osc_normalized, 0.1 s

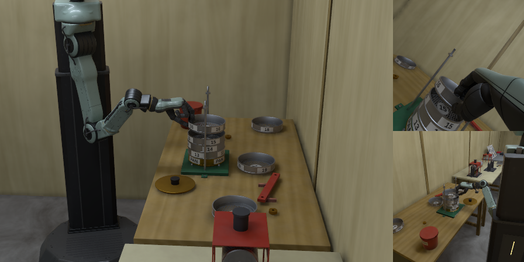R 362 438 202, 6 57 -82, 8 81 58, 4, tips 20 44 148, 31 67 149, 8 66 150, -13 51 67. Base. Camera 2535 28 985, -92 19 -35, 20 98 0

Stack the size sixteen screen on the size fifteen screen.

[0.000, -0.005, -0.006, -0.009, -0.006, -0.003, 1.00, 0.000, 0.000, 0.000, 0.000, 0.000, 0.000, 0.000, 0.000, 0.000, 0.000, 0.000, 0.000, 0.000, 0.000, 0.000]
